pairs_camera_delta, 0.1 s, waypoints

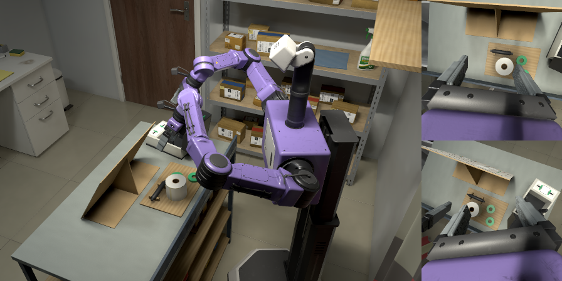R -145 -140 1581, -56 72 41, -18 -59 78, 94. L -170 5 1465, -47 70 54, 38 -39 84, 94. Base. Camera 1222, 0 -79 -61

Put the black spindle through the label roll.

R: position x=-1 y=+2 z=-2 rotation rx=+0.3 ry=-0.5 rz=-0.7 | L: position x=-1 y=+0 z=-1 rotation rx=+0.0 ry=-0.2 rz=+0.0 | base forward=+0 left=+0 turn_left=-6.5
